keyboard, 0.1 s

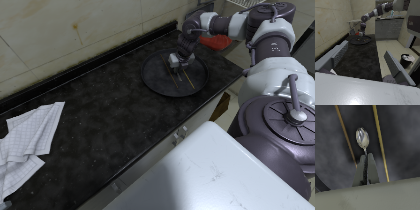R 101 590 622, -10 96 27, 96 2 29, 5. L -331 337 48, 72 7 69, 64 32 -70, 104. Camera 1346, 0 82 57, 100 0 0

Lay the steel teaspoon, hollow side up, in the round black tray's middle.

R> z10
